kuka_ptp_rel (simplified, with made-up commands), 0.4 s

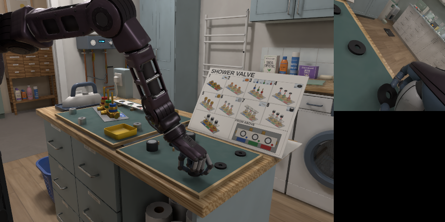R joints 66 121 -140 91 -147 31 -38, -67 -639 19, 0 0 -100, -47 -89 0, 19, tips 14 18 91, 14 61 91, 6 38 54, -8 35 48, -18 35 44. Torso joints 712. Base. Camera -681 -526 372, 96 -6 -27, -6 -100 0

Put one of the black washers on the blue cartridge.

PTP_REL {A1 -8.52, A2 4.87, A3 11.65, A4 9.21, A5 2.15, A6 3.47, A7 -4.70}
GRIP(4.1)
